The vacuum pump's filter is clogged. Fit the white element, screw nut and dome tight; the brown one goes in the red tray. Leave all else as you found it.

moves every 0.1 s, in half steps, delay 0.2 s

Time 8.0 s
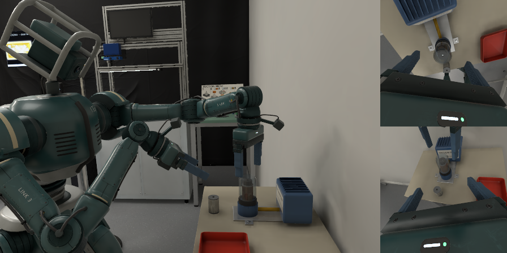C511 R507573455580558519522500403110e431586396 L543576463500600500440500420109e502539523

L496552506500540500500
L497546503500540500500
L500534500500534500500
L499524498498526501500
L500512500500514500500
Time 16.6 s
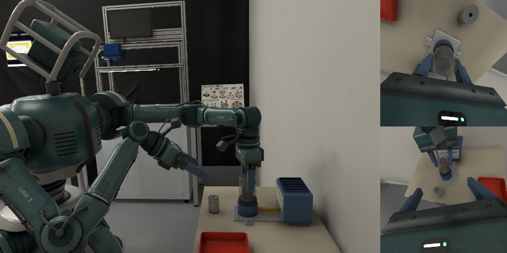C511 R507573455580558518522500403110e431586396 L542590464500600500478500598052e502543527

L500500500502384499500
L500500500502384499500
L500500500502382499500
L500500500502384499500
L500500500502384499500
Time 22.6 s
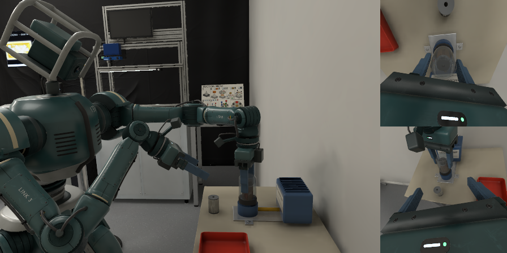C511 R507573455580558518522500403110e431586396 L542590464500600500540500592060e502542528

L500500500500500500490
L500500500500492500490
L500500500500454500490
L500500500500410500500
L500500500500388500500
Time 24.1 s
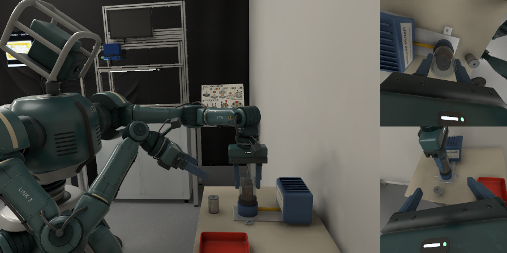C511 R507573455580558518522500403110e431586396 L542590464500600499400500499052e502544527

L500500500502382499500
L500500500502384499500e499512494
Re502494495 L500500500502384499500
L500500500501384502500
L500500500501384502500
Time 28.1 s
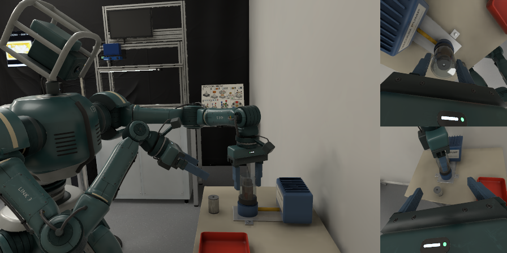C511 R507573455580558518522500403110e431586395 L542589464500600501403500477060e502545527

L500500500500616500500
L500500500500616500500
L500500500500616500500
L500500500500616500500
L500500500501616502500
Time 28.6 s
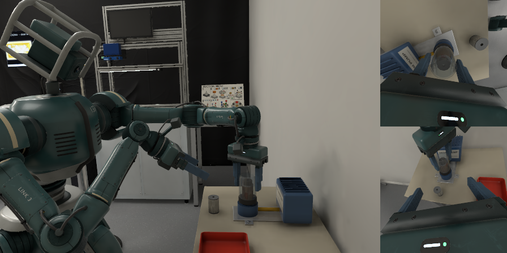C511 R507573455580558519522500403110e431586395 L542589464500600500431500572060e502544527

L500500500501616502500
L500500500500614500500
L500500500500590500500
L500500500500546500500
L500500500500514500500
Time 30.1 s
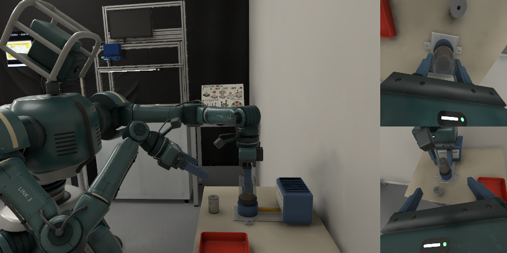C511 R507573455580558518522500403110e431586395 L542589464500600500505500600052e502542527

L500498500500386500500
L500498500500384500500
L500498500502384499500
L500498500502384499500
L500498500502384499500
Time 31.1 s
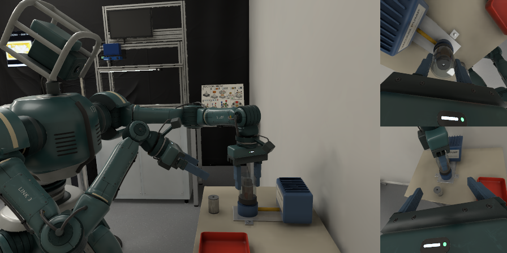C511 R507573455579558518522500403110e431586395 L542589464500600499410500456052e502544527

L500496500502386499500
L500496500502386499500
L500496500502384499500
L500496500503384501500
L500496500503384501500e498508492
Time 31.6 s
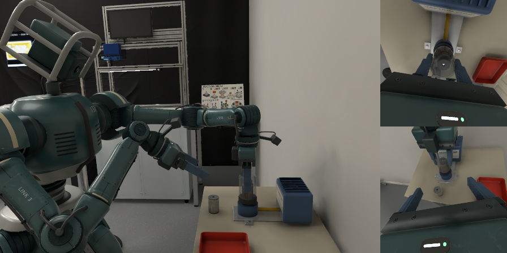C511 R507573455580558518522500403110e431586395 L542589464500600499492499400052e502545527

L500494500503384501500
L500494500501384502500
L500494500501384502500
L500494500501384502500
L500494500501384502500
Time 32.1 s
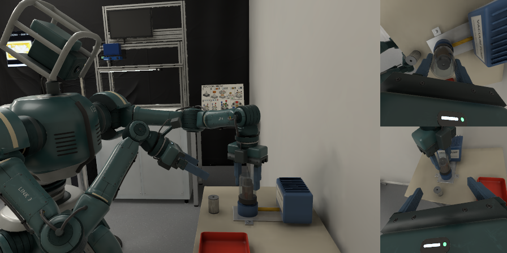C511 R507573455580558519522500403110e431586395 L542589464500600499582499442052e502548527

L500494500500384500500
L500494500500408500500
L500500500501452502500
hold
hold
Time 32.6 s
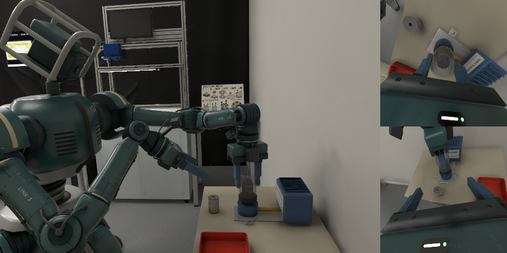C511 R507573455580558518522500403110e431586395 L542588464500600500595500531052e502549526

hold
L500494500
L500484500
L500460500
L500438500
L502422505500510500500
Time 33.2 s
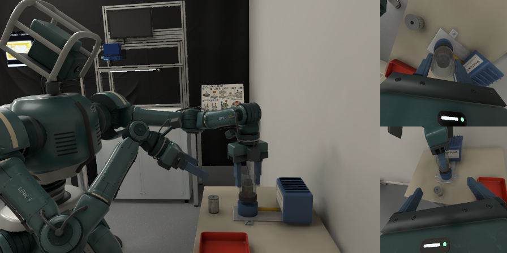C511 R507573455580558518522500403110e431586395 L542587464500600500595500532052e502548525

L505422515500520500500
Re501500502 L514440540500530500500e502454528
L521466565500536500500e499454555
L529492588500540500500e498464572
R500500500 L533510595500540500500e494486573
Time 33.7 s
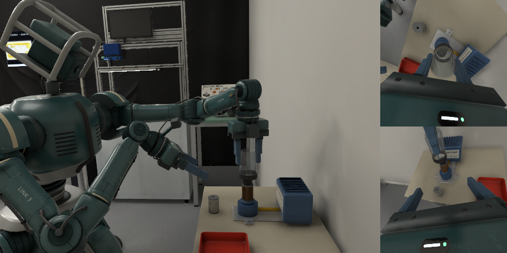C511 R507573455580558519522500403110e431586395 L543570468500600500598500519052e502538526

L529534582500540500500
L520560563500540500500
L512586541501540502500
L508600527500540500500
L505600515500534500500
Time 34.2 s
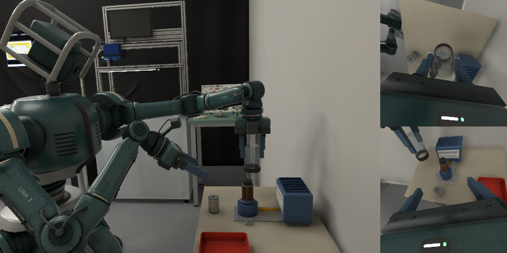C511 R507573455580558519522500403110e431586395 L550577490500600500598500480052e500539545

L503584512500526500500
L503560507500514500500
L502540505
L501522502
L500512500
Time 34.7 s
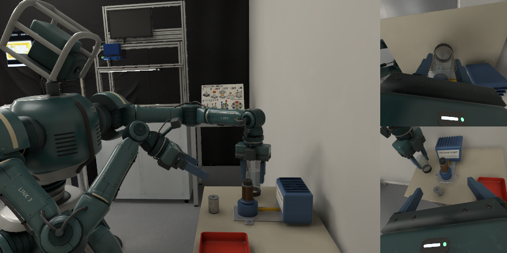C511 R507573455580558518522500403110e431586395 L552598493499600500591500458052e500546547

hold
hold
hold
L500504500500502500514
hold
hold
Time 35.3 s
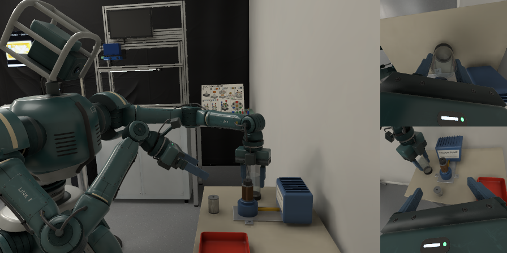C511 R507573455580558519522500403110e431586395 L552600494500600500591500458052e499547547

hold
L499490498
L500476500
L499452498500504500500
L499426498500514500500
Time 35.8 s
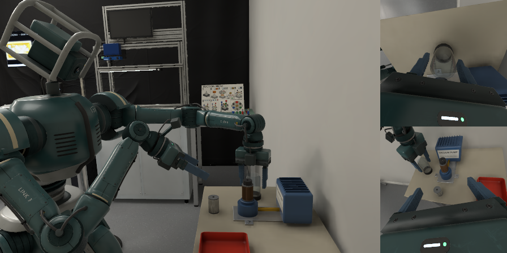C511 R507573455580558518522500403110e431586395 L552600494500600500590500457066e500547547

L495416485500524500478
L488422464500534500500
L479444439500540500500
L472464416500540500500
L469484409500540500500
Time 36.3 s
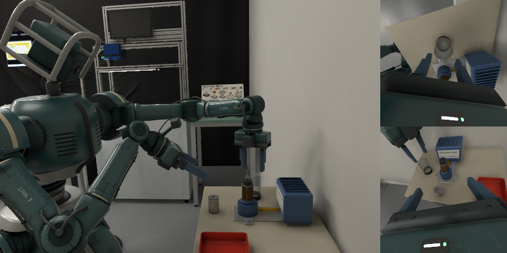C511 R507573455580558518522500403110e431586395 L551583490500600500583500444051e500541545

L469496409501540502500
L474508424500540500500
L482518447500540500500
L490526469500540500500
L496530486500540500500
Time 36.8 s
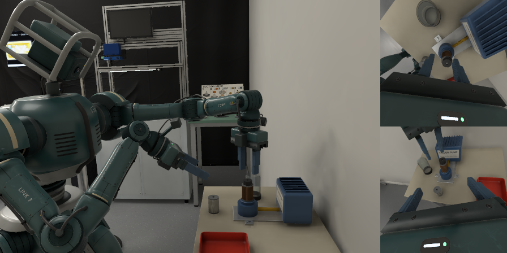C511 R507573455580558518522500403110e431586395 L543579468500600500557500418044e502538529

L498528496500536500500
L500518500500530500500
L500510500498546501500
L500504500498578501500
L500502500500580500500
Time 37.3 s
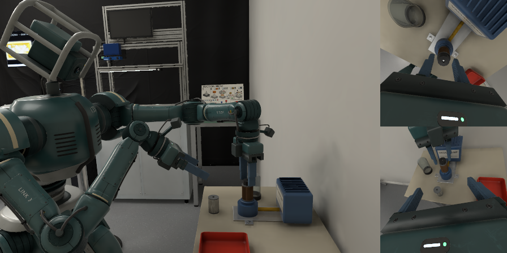C511 R507573455580558519522500403110e431586395 L542586464500600500523500403044e502541527

L500500500500546500500
L500500500
hold
L500500500500498500460
L500500500500498500460
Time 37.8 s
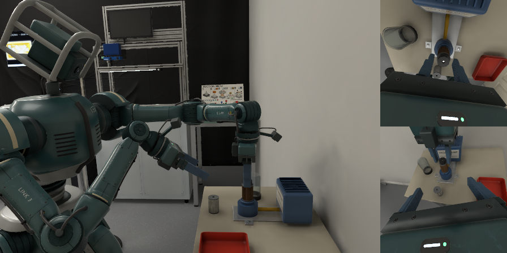C511 R507573455580558519522500403110e431586395 L542586464500600500480500402044e502541527

L500500500500500500461
hold
hold
hold
hold
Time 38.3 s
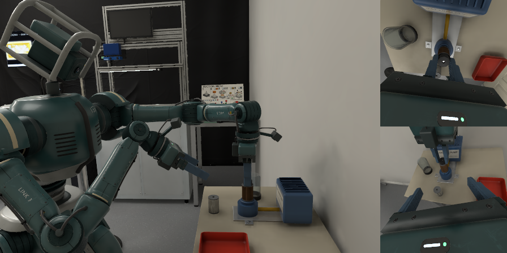C511 R507573455580558518522500403110e431586395 L542586464500600500481500402027e502541527

hold
L500500500500454500500
L500500500500408500500
L500500500500386500500
L500500500502386499500
L500500500502384499500
L500500500502384499500
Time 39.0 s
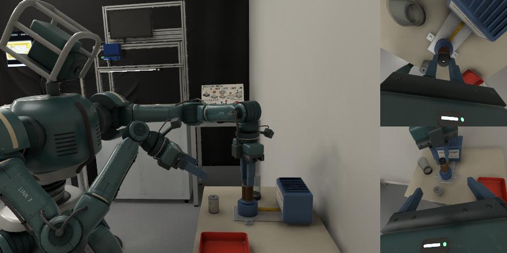C511 R507573455580558518522500403110e431586395 L542586464500600500550500414027e502541527

L500500500502384499500
L500500500502384499500
L500500500500384500500
L500500500500392500500
L500500500500432500500
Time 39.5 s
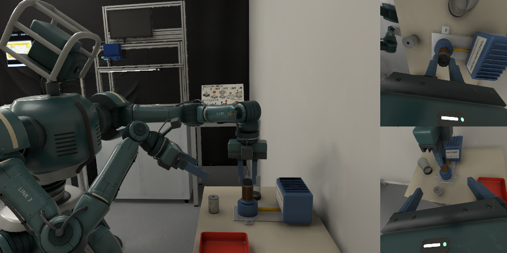C511 R507573455580558518522500403110e431586395 L542586464500600500600500500027e502542527

L500500500500474500500
hold
hold
L500500500500500500510
L500500500500500500509
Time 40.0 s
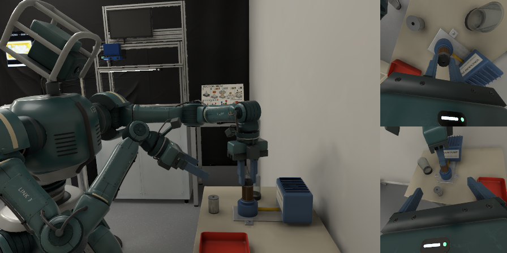C511 R507573455580558519522500403110e431586395 L542586464500600500595500530027e502543527

hold
hold
L500500500500508500500
L500500500500546500500
L500500500500588500500
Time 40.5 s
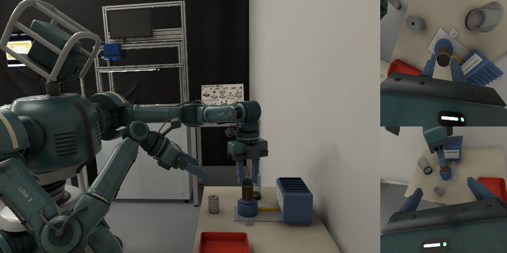C511 R507573455580558518522500403110e431586395 L542586464500600500595500530036e502543527

L500500500500612500500
L500500500500616500500
L502500499500616500500
L502500499500616500500
L500500500500618500500
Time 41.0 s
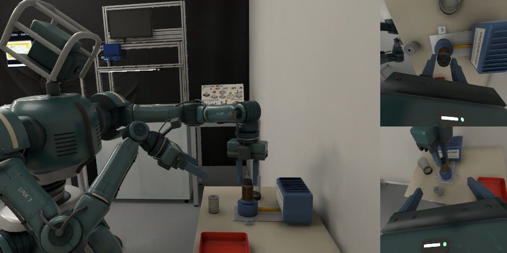C511 R507573455580558518522500403110e431586395 L542586464500600500586500449036e502542527

L500500500500618500500
L500498500498616501500
L500500500498616501500
L500500500500618500500
L500500500500616500500
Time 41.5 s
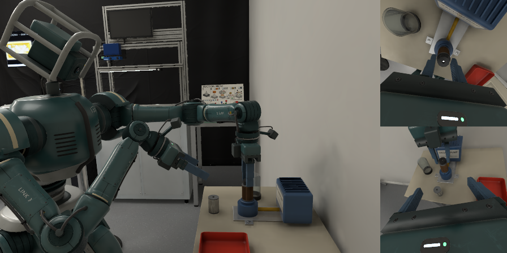C511 R507573455580558519522500403110e431586395 L542586464500600500489500401036e502541527

L500500500500614500500
L501500502500616500500
L500500500500618500500
L500500500501616502500
L500500500501616502500
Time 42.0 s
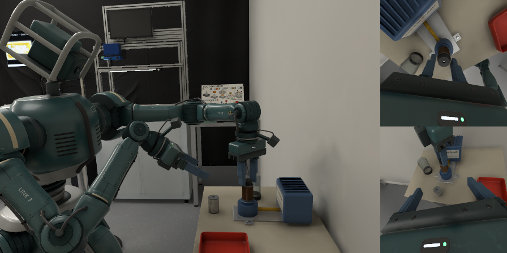C511 R507573455580558519522500403110e431586395 L542586464500600500413500450036e502541527

L500500500500616500500
L500500500498616501500
L500500500500616500500
L500500500500616500500
L500500500500618500500
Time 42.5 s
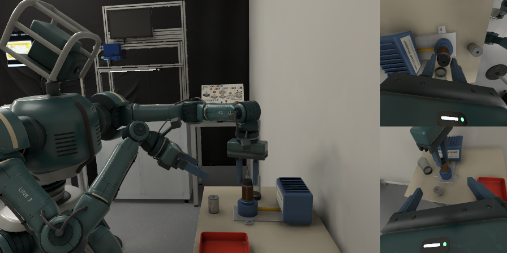C511 R507573455580558518522500403110e431586395 L542586464500600500414500550036e502540527

L500500500501616502500
L500500500501614502500
L500500500500616500500
L500500500498616501500
L500500500500616500500
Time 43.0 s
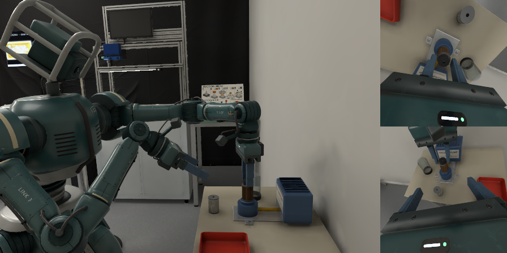C511 R507573455580558519522500403110e431586395 L542586464500600500501500600036e502540527

L500500500500610500500
L500500500500570500500
hold
hold
L500500500500500500464
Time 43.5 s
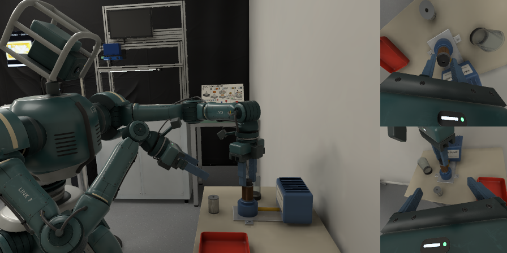C511 R507573455580558518522500403110e431586395 L542586464500600500575500567036e502539528

hold
hold
hold
L500500500500492500500
L500500500500454500500
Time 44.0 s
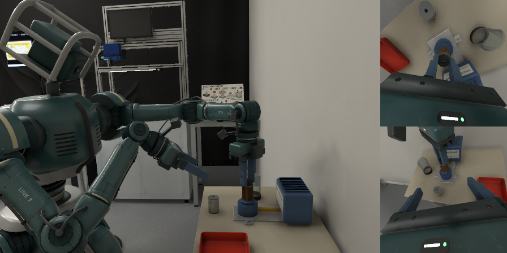C511 R507573455580558518522500403110e431586395 L542586464500600500575500566025e502539528

L500500500502412499500
L500500500502390499500
L501500502500384500500
L501500502500382500500
L501500502502382499500
